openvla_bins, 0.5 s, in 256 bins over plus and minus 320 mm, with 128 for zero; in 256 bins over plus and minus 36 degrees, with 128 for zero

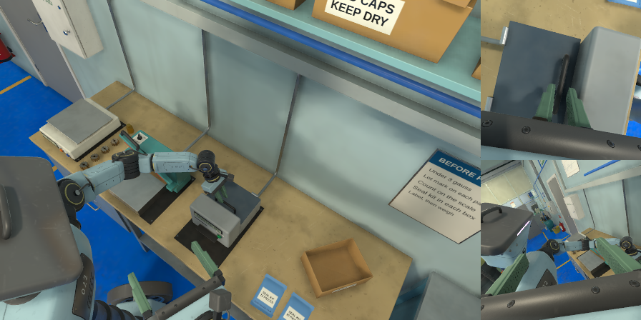R -131 186 551, -58 -59 56, 80 -31 51, 110. L -75 161 1319, 27 74 61, -59 63 -50, 20. Camera 2078, 3 -59 -81

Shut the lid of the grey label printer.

128 128 128 128 128 128 255 114 105 102 139 144 116 160
